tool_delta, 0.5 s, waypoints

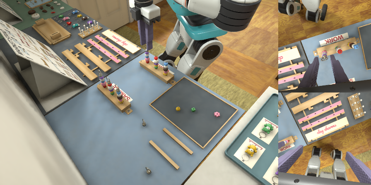R -93 303 841, 0 100 0, -18 0 98, 128. L -7 442 629, 0 100 0, 55 0 -84, 35. Base. Camera 565, -6 77 64, 100 8 0

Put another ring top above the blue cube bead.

R500500500 L470544438501504455500 B500500500
